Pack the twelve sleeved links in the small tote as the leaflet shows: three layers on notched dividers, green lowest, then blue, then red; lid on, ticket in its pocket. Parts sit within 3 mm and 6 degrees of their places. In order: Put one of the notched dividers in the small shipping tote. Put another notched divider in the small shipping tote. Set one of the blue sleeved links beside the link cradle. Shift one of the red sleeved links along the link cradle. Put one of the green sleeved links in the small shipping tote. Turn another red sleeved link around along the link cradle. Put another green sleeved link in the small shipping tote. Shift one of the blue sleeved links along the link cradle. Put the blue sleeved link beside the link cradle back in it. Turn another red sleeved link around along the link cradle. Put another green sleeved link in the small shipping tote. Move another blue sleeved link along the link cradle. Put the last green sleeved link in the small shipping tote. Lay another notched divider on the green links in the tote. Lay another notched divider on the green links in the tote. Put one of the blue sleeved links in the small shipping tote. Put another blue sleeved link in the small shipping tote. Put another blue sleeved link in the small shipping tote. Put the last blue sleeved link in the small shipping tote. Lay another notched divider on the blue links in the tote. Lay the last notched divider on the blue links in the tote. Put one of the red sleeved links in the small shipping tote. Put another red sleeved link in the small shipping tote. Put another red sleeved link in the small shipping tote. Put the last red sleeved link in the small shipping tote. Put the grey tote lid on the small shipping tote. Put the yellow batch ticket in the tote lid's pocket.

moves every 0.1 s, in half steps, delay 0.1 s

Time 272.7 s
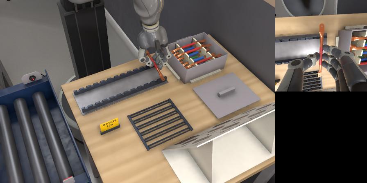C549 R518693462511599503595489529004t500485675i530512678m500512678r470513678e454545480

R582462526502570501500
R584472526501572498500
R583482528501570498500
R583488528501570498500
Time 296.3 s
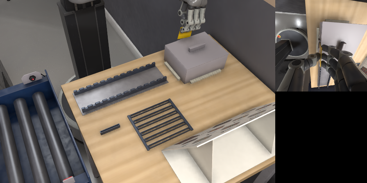C549 R554681502492598481546487412000t500488675i530508678m500508678r470508678e495538521

R506506502
R504506501501500498500
R502504501502500494500
R498504499504500493500
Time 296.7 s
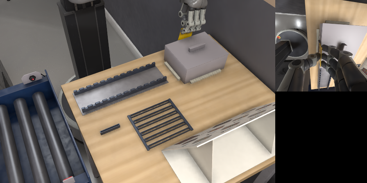C549 R555683503493598482546487412000t500488675i530508678m500508678r470508677e496539521

R496504499504500493500i500493497
R496504499502500492500
R496504499503500490500
R494506498505500491500
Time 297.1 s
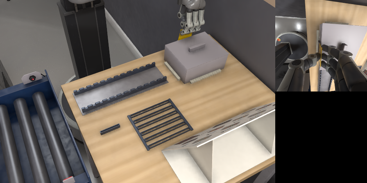C549 R554684503498599484545486412000t500488675i530508678m500508678r470508677e494538520

R493512496505500491500
R491518495506500489500
R492518498504500493500
R496514499
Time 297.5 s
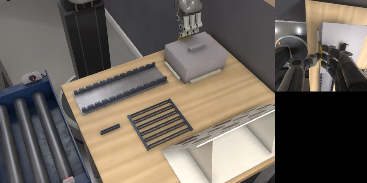C549 R553687502505599487544486411000t500488675i530508678m500508678r470508677e492538518

hold
hold
hold
hold
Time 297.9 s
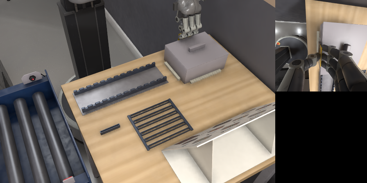C549 R553688502506599488544486411000t500488675i530508678m500508678r470508677e493538517

Rt500509496i500495497m500496498r500496498
Rt500503499i500498500m500498500r500499500
Rt500499500i500501500m500501500r500501500
Rt500498500i500502500m500502500r500502500
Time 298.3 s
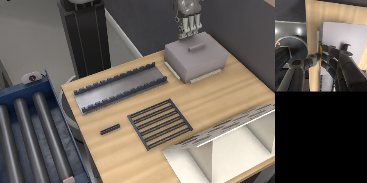C549 R552688502506599488544486411000t500487675i530508678m500509678r470509678e493538517

Rt500497500i500503500m500503500r500503500
Rt500496500i500505500m500504500r500504500
Rt500492500i500508500m500508500r500508500
Rt500495500i500507500
hold
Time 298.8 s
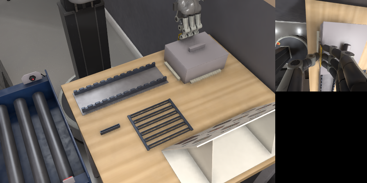C549 R552688502506599488544486411007t500483675i530513678m500513678r470513678e493538517

hold
R500498500
R500486500i500501500m500501500
R500470500t500495501i500505500m500505500r500505500
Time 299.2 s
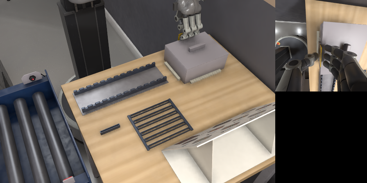C549 R552688502506599488544486411015t500480675i530518678m500518678r470518678e493538517

R498454499t500488501i500512500m500513500r500512500
R501442498
R506430487t500491500
R514426475i500504500m500503500
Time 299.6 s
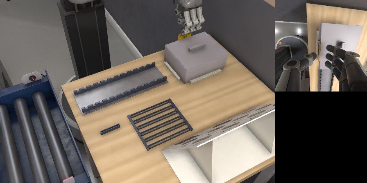C549 R552679502506599487544486411032t500472676i530527678m500527678r470527678e486534519

R522434457
R528446444r500501500
R526462450
R517476467
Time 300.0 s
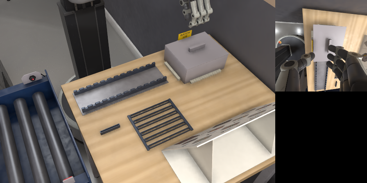C549 R557664493506599488544486411040t500467676i530530678m500530678r470530678e480531518

R507490485
R501498496
hold
hold
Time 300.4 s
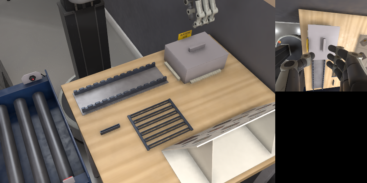C549 R559661489506599488544487411040t500467676i530531678m500530678r470531678e480531517

hold
hold
hold
hold
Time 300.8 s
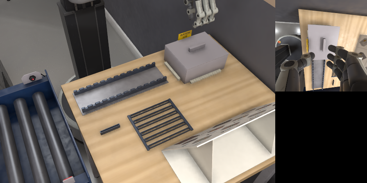C549 R559661489506599488544487411040t500467676i530531678m500530678r470531678e480531517

hold
hold
hold
hold
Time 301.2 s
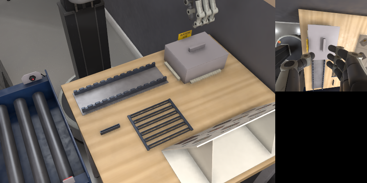C549 R559661489506599488544486411040t500467676i530531678m500530678r470531678e480531517

done
